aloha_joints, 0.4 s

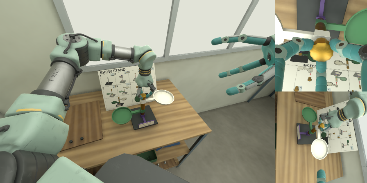R joints 82 35 -38 96 -95 107 -164, 464 -74 1353, -9 84 -54, 95 24 20, 142, tips 0 -82 147, 71 41 147, -71 41 147. L joints 104 34 -112 91 -104 91 -166, 536 201 1069, -3 0 -100, -98 19 3, 28, tips 0 23 145, 19 -10 145, -19 -11 145. Torso joints 476. Base. Head 25 42. Camera 102 35 1519, 67 32 -67, 42 -91 0
[1.820, 0.600, -1.962, 1.584, -1.813, 1.596, -2.894, 0.20, 0.000, 0.023, 0.145, 0.019, -0.010, 0.145, -0.019, -0.011, 0.145, 1.423, 0.613, -0.663, 1.677, -1.651, 1.859, -2.857, 1.00, 0.000, -0.082, 0.147, 0.071, 0.041, 0.147, -0.071, 0.041, 0.147, 0.476, 0.000, 0.000, 0.000, 0.437, 0.732]

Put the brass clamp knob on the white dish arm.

[1.815, 0.603, -1.953, 1.581, -1.818, 1.601, -2.783, 0.10, 0.000, 0.020, 0.144, 0.014, -0.008, 0.144, -0.015, -0.008, 0.144, 1.423, 0.612, -0.664, 1.675, -1.651, 1.859, -2.859, 1.00, 0.000, -0.082, 0.147, 0.071, 0.041, 0.147, -0.071, 0.041, 0.147, 0.476, 0.000, 0.000, 0.000, 0.440, 0.731]
